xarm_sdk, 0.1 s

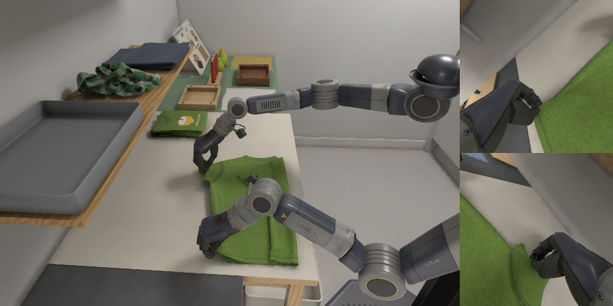R 718 -246 852, 6 3 -100, 88 46 7, 0, tips 16 46 122, 23 54 125, 5 53 125, -12 49 121, -27 50 109. L 645 73 835, 5 0 -100, -100 0 -5, 0, tips 11 -49 121, 22 -54 125, 4 -60 126, -12 -51 122, -27 -54 109. Base. Camera 545 588 1505, 9 -81 -57, -100 -9 -2
right.set_servo_cartesian([718.0, -246.2, 851.6, 176.3, 0.1, 117.5])
right.set_gripper_position(0)
right.move_thumb(15.7, 46.5, 121.6)
right.move_index(22.9, 54.3, 125.4)
right.move_middle(5.3, 53.4, 124.6)
right.move_ring(-12.0, 48.9, 121.5)
right.move_little(-27.2, 50.1, 109.3)
left.set_servo_cartesian([644.9, 72.6, 834.7, -177.3, -0.2, -89.8])
left.set_gripper_position(0)
left.move_thumb(11.0, -48.6, 120.7)
left.move_index(22.2, -54.4, 124.5)
left.move_middle(4.0, -59.5, 126.3)
left.move_ring(-12.4, -51.4, 121.7)
left.move_little(-27.5, -53.6, 109.0)
base.move(0.0, 0.0, 0.0)

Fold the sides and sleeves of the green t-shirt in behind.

right.set_servo_cartesian([710.9, -245.7, 864.5, 174.7, 0.1, 114.9])
right.move_thumb(20.1, 76.0, 104.2)
right.move_index(19.0, 33.0, 115.0)
right.move_middle(5.2, 43.2, 119.3)
right.move_ring(-12.0, 48.8, 121.5)
right.move_little(-27.0, 50.1, 109.3)
left.set_servo_cartesian([641.1, 72.5, 841.5, -176.1, 0.0, -89.8])
left.move_thumb(19.6, -76.3, 104.0)
left.move_index(19.8, -37.5, 116.4)
left.move_middle(4.8, -45.5, 120.2)
left.move_ring(-12.4, -52.1, 121.6)
left.move_little(-27.0, -54.3, 109.0)
base.move(-0.1, 0.0, 0.0)
